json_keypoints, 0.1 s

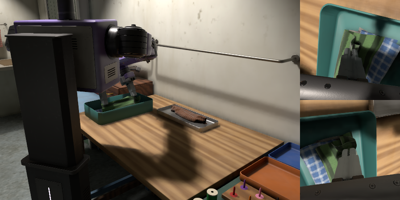R 528 -64 93, -20 -45 -87, -47 -74 49, 3. L 372 43 83, -24 -32 -91, 49 78 -40, 2. Base. Camera -804 -587 536, 90 29 -32, 30 -95 -1
{"right": {"points": [552.9, -10.2, 197.9, 533.6, -55.4, 87.8, 523.1, -72.1, 98.8]}, "left": {"points": [401.3, 81.2, 192.3, 377.4, 51.3, 78.1, 366.5, 33.9, 87.1]}, "base": [0.0, 0.0, 0.000]}

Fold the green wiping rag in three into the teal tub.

{"right": {"points": [552.8, -10.2, 197.7, 529.9, -62.4, 91.4, 519.1, -79.3, 104.8]}, "left": {"points": [401.6, 80.7, 191.8, 377.5, 51.7, 77.3, 365.7, 33.0, 87.0]}}
